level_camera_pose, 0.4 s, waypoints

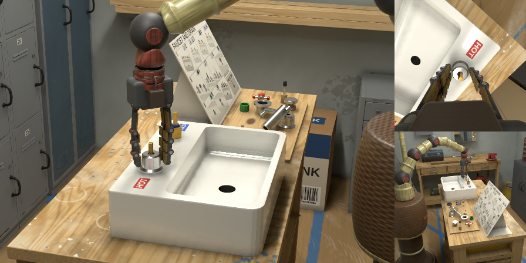R -92 594 1336, 1 100 0, -91 0 -40, 51. Base. Camera 1606, 1 37 93, 100 -2 0
R477649584501600500409500460051 B500500500

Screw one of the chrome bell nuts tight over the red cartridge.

R477649584501600500428501431033
